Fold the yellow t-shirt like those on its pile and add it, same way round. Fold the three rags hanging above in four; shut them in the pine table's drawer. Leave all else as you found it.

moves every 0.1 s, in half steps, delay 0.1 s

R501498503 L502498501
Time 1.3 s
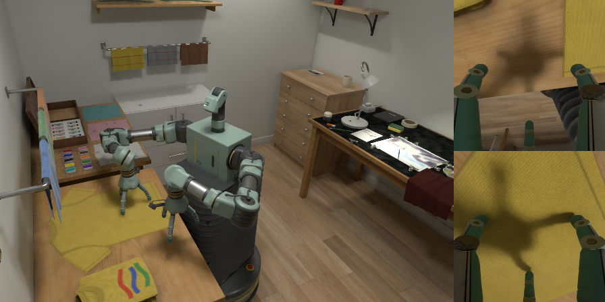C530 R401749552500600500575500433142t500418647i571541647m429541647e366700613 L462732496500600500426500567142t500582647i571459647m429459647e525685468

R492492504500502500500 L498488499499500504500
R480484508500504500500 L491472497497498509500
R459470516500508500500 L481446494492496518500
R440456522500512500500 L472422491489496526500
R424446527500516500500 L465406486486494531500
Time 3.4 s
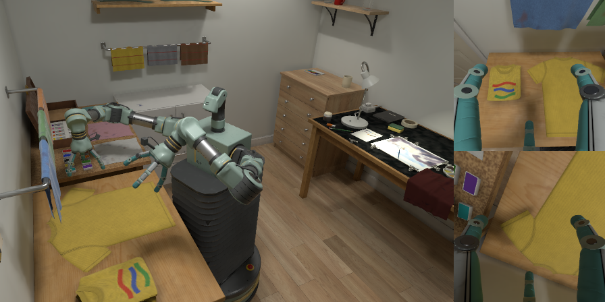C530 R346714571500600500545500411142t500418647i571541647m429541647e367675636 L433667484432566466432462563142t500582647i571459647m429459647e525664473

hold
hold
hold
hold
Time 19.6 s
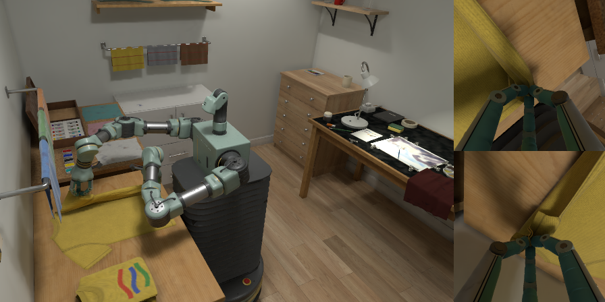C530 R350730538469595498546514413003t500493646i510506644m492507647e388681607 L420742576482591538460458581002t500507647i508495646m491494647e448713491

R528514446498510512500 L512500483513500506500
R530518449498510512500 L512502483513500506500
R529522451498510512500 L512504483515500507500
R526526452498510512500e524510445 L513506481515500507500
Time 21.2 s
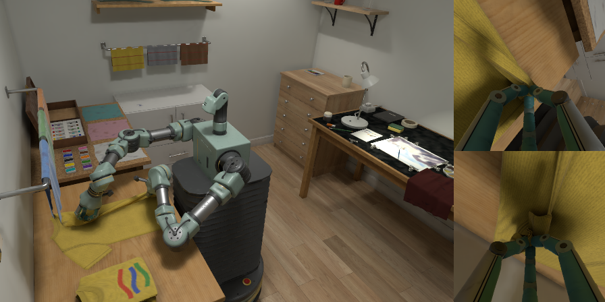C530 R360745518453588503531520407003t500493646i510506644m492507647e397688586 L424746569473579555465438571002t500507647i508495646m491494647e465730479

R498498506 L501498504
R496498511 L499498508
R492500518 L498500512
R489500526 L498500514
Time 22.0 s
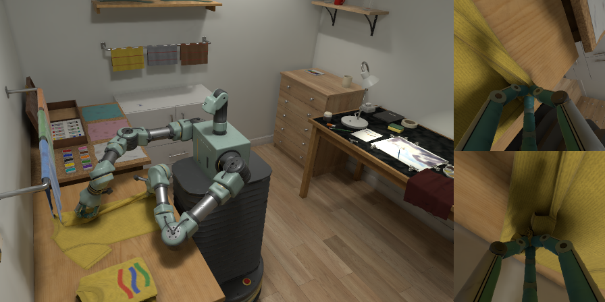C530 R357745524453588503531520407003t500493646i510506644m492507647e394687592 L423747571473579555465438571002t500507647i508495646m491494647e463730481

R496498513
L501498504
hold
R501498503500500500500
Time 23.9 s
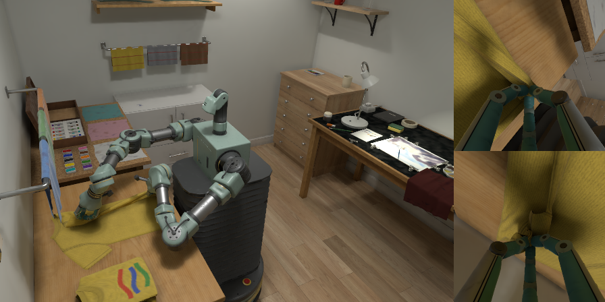C530 R359744518451587508530525408003t500493646i510506644m492507647e400687583 L424746570473579555465438571002t500507647i508495646m491494647e464730479

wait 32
R502496501t500524484i475485481m529481475 L504496501t500474482i471517475m530518474
R503496499t500512491i485491489m518487485 L505496497t500485489i482511485m520512484
R503496497t500491498i503502499m497500496 L506494496t500506497i502500496m499500496
R504494495t500478500i515509502m483508500 L506496496t500518500i515492500m486493500
R504494493t500478501i517512503m480510501 L506496496t500521501i517490502m483491501
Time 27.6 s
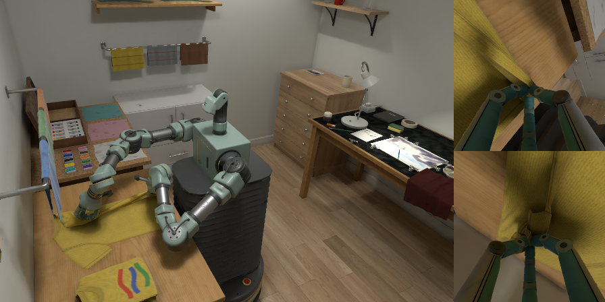C530 R359744517451587508530525408007t500488645i512505643m492505644e400687582 L425746569473579555465438571005t500510645i509495644m491495645e465730479

R506494494i514509503 L504496495i515491502m485491502
R506496496t500495500i506504501m493504501 L504496495t500506500i506496501m494496501
R505496497 L504494495i502499500m499499500
R504496499t500501500 Lt500499500
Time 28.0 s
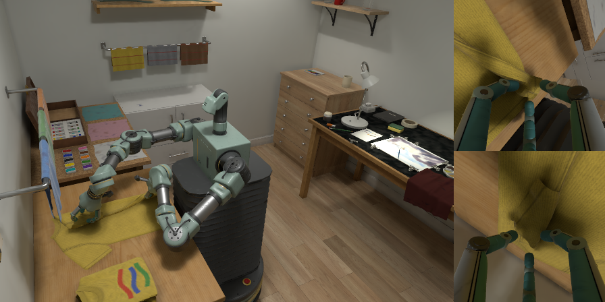C530 R360743516451587508530525408045t500469646i526515646m474515647e401686581 L425745568473579555465438571042t500529646i525485646m475486647e466729478

Ri499500500 Li500501500
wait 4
R501498504 L499498504
R500498506
L498498506
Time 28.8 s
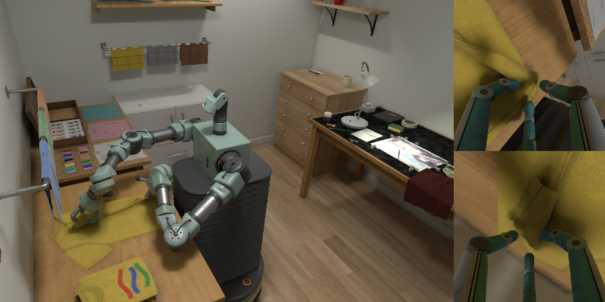C530 R360743516451587508530525408044t500470646i526515646m473515647e401686581 L425745567473579555465438571040t500528646i525486646m475486646e466729478

hold
R501496504
L501498503
hold
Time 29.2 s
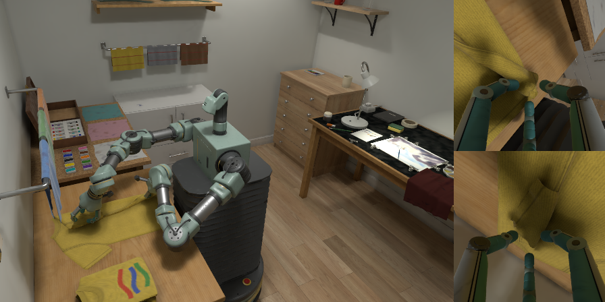C530 R360743516451587508530525408044t500470646i526515646m473515647e401686581 L425745568473579555465438571040t500528646i525486646m475486646e465729478

hold
R504484514498500499500 L501486503492498497500t500509500i507495500m493496500
R504470527497500497500 L501472503487496494500t500517500i514491500m485492500
R505448548493498496500 L499456504479494487500t500518500i516491500m484491500
R508436566491498495500 L496450505475492481500i511494500
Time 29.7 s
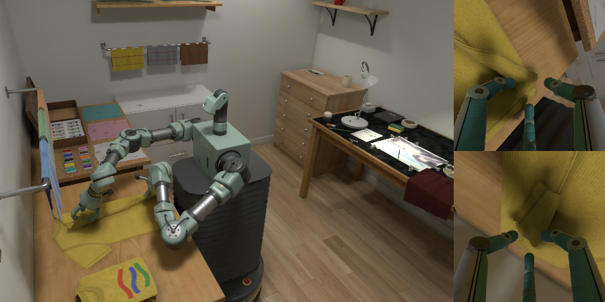C530 R360740519451587506530523408044t500470646i526515646m473515647e398684585 L425742568474582551462443573068t500543647i536479647m464479647e461724479

R509430581489498494500 L494454506469492479500
R509430587487498494500 L494462506467490479500
R509438589488498492500 L491476508467488479500
R507446587490498491500 L486488510467484479500
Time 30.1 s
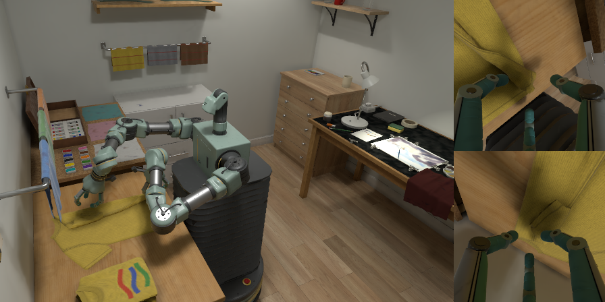C530 R361729531454589500532516407044t500470646i526515646m473515647e390676602 L424736568482592535453461579079t500548647i541476647m459476647e451708485

R507452589490498491500 L480498515467482479500
R506458590493498489500 L474506521467480479500
R505460594490498491500 L470510526467480479500
R505462594491498489500 L470512528466480481500
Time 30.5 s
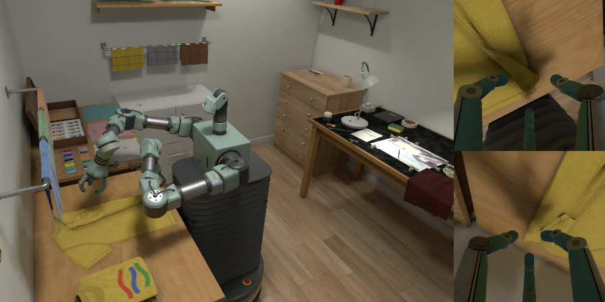C530 R362723545459591495534510406044t500470646i526515646m473515647e386673618 L420737570491598517441481579079t500548647i541476647m459476646e443698495

R507466589490498491500 L475514525466480481500
R509472583493498489500 L481516519466482481500
R512474586493498489500 L490526511472488482500e475484563
R512474590493498489500 L496536505478492484500
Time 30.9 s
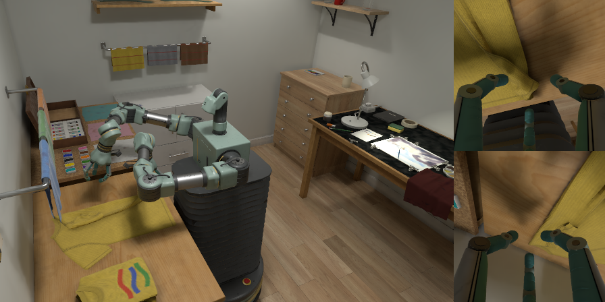C530 R363718559464593490535504406044t500470646i526515646m473515647e384672634 L417740573502600498433502574079t500548647i541476647m459476646e437691508

R515478583493498489500 L502544501484496486500
R516482566492498491500 L504542499487498489500
R514490540 L504530499490500492500
R508494520
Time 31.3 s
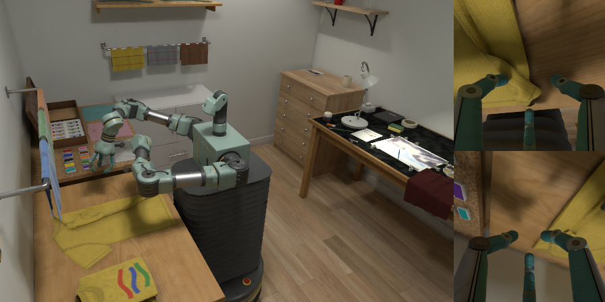C530 R365716570469594485536498407044t500470646i526515646m473515647e385674648 L417747573509599490432513572079t500548647i541476647m459476646e435693513

hold
hold
L503498499
hold
hold
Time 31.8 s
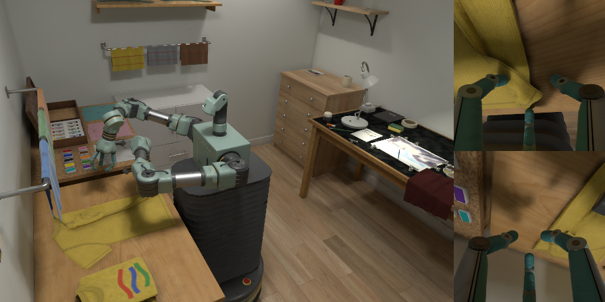C530 R365716571469594485536497407044t500470646i526515646m473515647e385674649 L417748573509599489432514572079t500548647i541476647m459476646e435693514

hold
R505498497 L503498497
hold
R506498496
R503498497
hold
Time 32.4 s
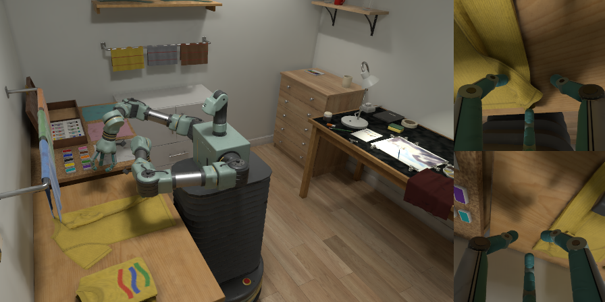C530 R365716571469594485536497407044t500470646i526515646m473515647e385674648 L417748573509599489432514572079t500548647i541476647m459476646e435693513

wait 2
L508498501496502494500
L511498504489504488500
L515498507485506482500
L516498508483506482500
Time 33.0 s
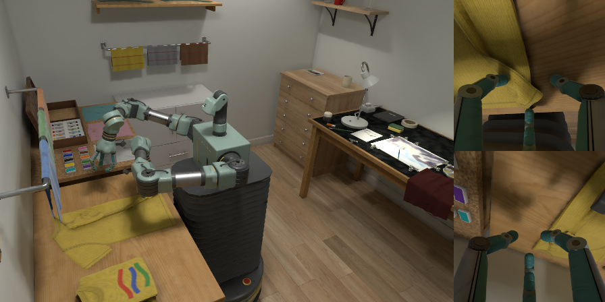C530 R365716571469594485536497407044t500470646i526515646m473515647e385674648 L418748573513598486434519572079t500548647i541476647m459476646e434692516

L521498494485504487500
L527498482
L530496472
L529492470
